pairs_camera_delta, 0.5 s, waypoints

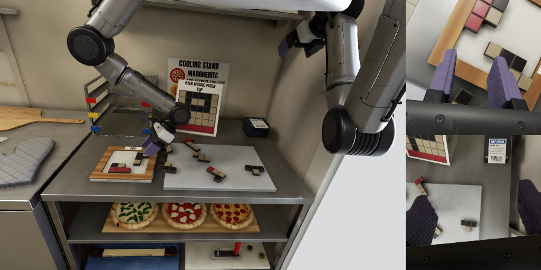R 308 -281 679, -22 23 95, 97 -8 25, 94. L -199 50 743, -67 73 11, -38 -46 80, 38. Base. Camera 516, 9 -88 -47

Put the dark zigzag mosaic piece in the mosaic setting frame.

R: position x=+0 y=+0 z=+0 rotation rx=+0.0 ry=-0.1 rz=+0.0 | L: position x=+34 y=+7 z=+22 rotation rx=-1.7 ry=+22.9 rz=+10.3 | base forward=+0 left=+0 turn_left=+0.0
